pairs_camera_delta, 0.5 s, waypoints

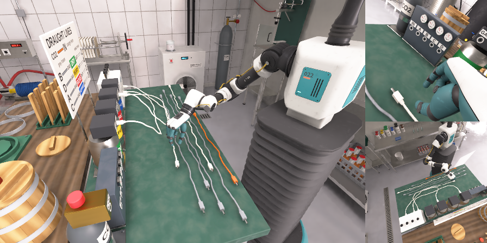R -30 95 834, -8 96 28, -77 12 -62, 15, tips 15 25 125, 15 68 125, 6 43 74, -10 40 66, -22 39 59. Base. Camera 1444, -1 -83 -56

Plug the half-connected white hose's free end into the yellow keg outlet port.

position x=-1 y=+13 z=+7 rotation rx=-13.6 ry=+32.9 rz=-3.5 grip=-1 thumb thumb_x=+0 thumb_y=+0 thumb_z=+0 index index_x=+0 index_y=+0 index_z=+0 middle middle_x=+0 middle_y=+0 middle_z=+0 ring ring_x=+0 ring_y=+0 ring_z=+0 little little_x=+0 little_y=+0 little_z=+0 | base forward=+0 left=+0 turn_left=+0.0
